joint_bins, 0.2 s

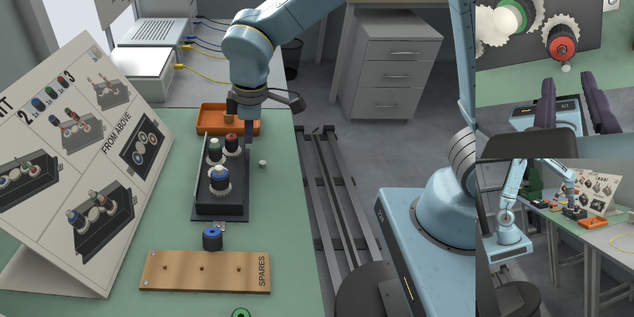R joints 8 20 -2 111 -14 58 -26, 500 -72 94, 1 1 -100, 1 -100 -1, 28. Torso joints 385. Camera 499 474 491, 3 -77 -64, -100 -3 -1

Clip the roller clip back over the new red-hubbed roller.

130 129 128 151 137 99 134 98 128
